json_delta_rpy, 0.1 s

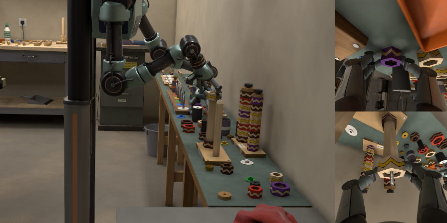R 454 -145 242, 45 36 -82, -62 79 1, 49, tips 0 -33 145, 12 34 146, -12 34 146. L 421 384 23, -24 -44 -86, 88 -47 0, 35, tips 0 26 145, 12 -26 146, -12 -25 146. Base. Camera 311 -1896 594, -2 97 -24, 100 3 5

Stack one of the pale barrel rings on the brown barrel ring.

{"right": {"position": {"x": 0.4, "y": -0.2, "z": -21.7}, "grip": 0.28}, "left": {"grip": 0.16}}
